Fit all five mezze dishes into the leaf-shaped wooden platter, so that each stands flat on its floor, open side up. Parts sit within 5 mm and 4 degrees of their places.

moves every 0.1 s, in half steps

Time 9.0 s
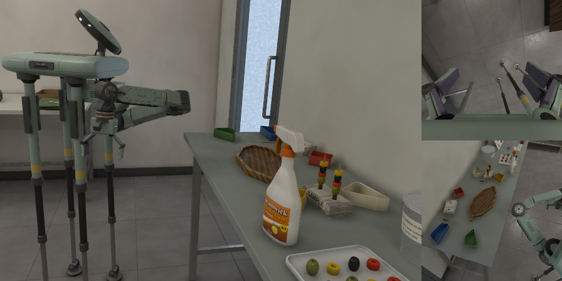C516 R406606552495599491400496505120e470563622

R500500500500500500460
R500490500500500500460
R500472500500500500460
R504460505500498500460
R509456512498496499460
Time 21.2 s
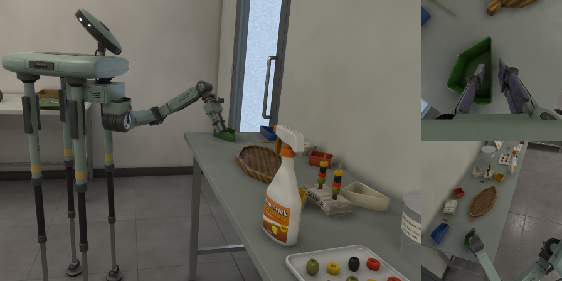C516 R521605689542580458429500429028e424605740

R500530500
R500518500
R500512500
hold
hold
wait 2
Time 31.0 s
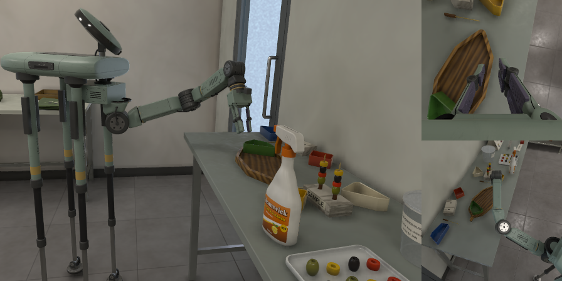C516 R539576573520587455408500460028e479566664

B510482508
B512479509
B513476511
B515473513
B516471513
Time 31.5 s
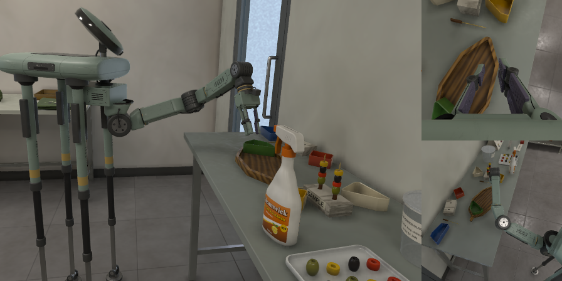C516 R546576569521587456410500457028e483566657

B518468514
B519466515
B520464516
B521462518
B523460519
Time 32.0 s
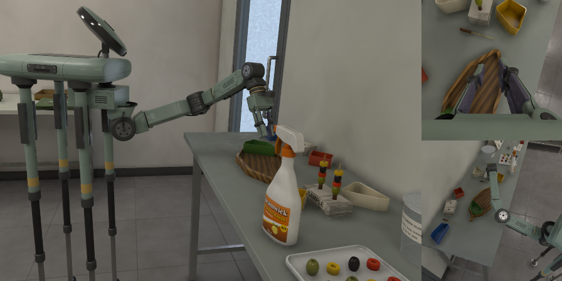C516 R559576560524587458413500451028e490566645

B524458519
B524457519
B525456520
B525456521
B526455521
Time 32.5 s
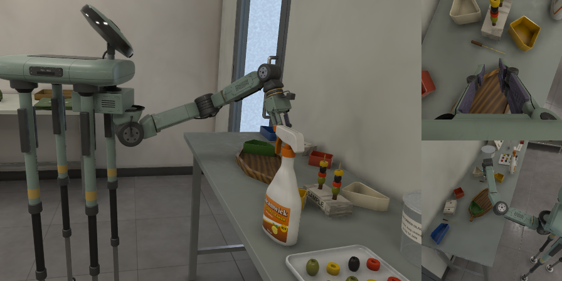C516 R576576552527587460417500444028e500566632

B525455520
B525455520
B525455520
B525456521
B525456521
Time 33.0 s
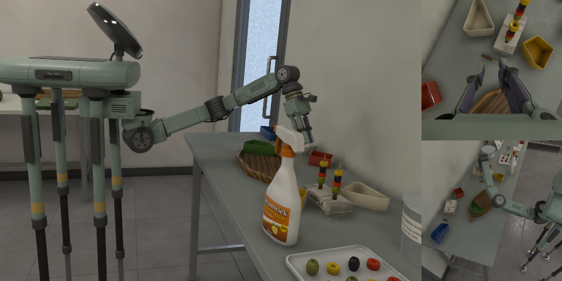C516 R593576544530587462421500438028e512566618

B525457520
B524458519
B523459518
B521461517
B520463517
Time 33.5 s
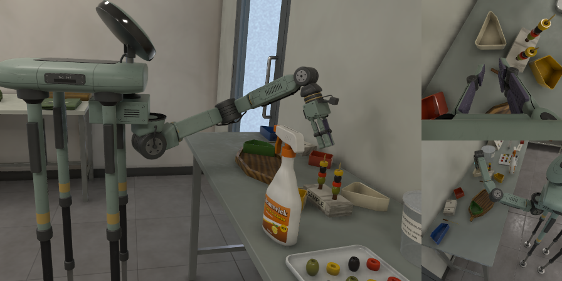C516 R609576538533587464426500433028e523566606

B520465516
B518468515
B517469514
B515472513
B514475511
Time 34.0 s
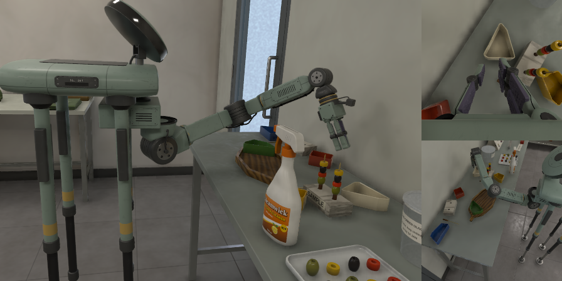C516 R622576535535587466429500429028e532566598

B513478510
B511481509
B509484508
B507487506
B505490504
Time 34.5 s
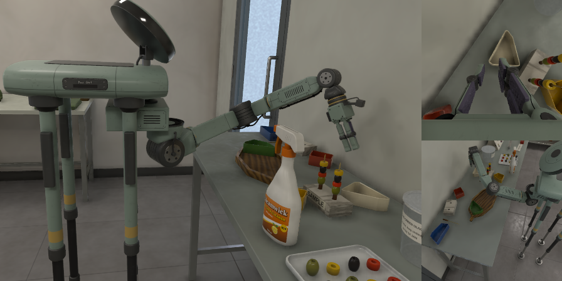C516 R629576533535587467432500427028e538566593

B503493503
hold
hold
hold
R507508492500506500500
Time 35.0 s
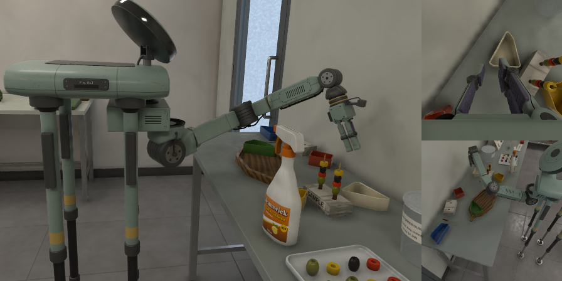C516 R629576533536587467432500427028e539566593

R514518480500512500500
R521528471500518500500
R525534464500524500500
R528540459500532500500
R530546455500536500500
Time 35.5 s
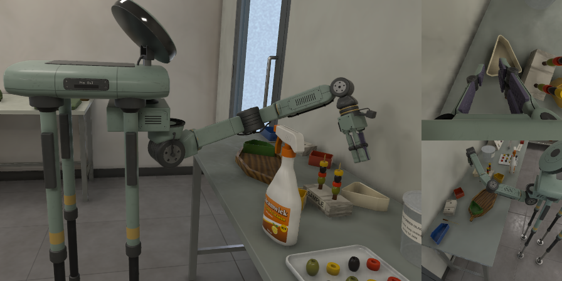C516 R636585524527588460417500444028e545570584

R529548457500534500500
R526546462501532498500
R521542471501528498500
R515538478498522499500
R508532486498514499500
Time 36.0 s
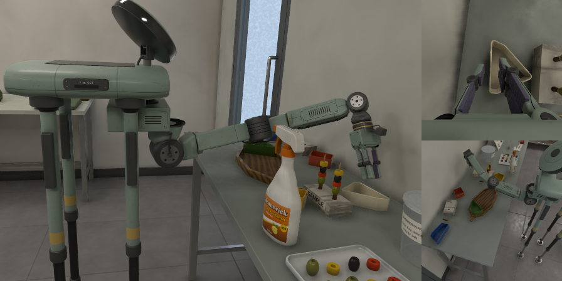C516 R641595516516587454406500466028e551575569

R506524494500506500500
R502512497
R501504498
hold
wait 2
R502510501
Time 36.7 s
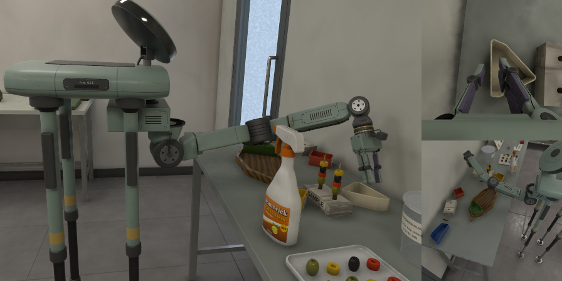C516 R642599515515587454405500469028e552576568

R502520501
R502536501
R500542500
R500540500
R499530502
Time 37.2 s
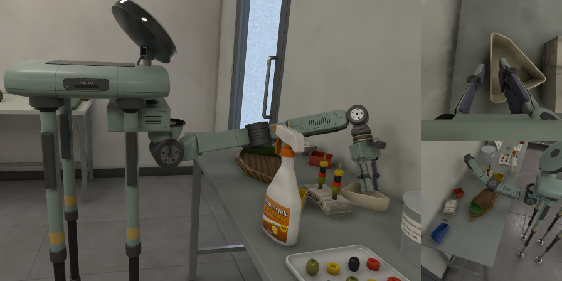C516 R642607515515587454405500469028e552582572

R500520500
R500510500
R500504500
R500502500
hold
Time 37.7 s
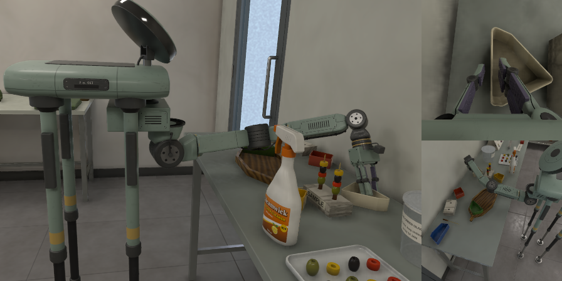C516 R642610515515587454405500469028e552583573

hold
hold
R500500500500500500472
hold
hold
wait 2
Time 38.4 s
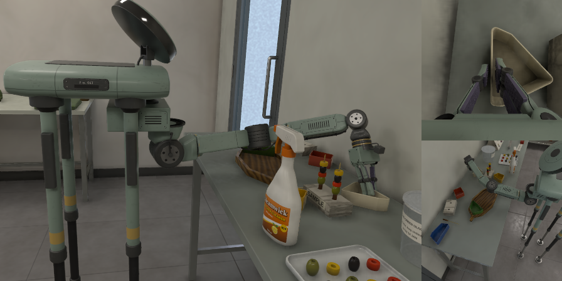C516 R642610515515587454405500469009e552583573

hold
hold
hold
R500490500
R500476500
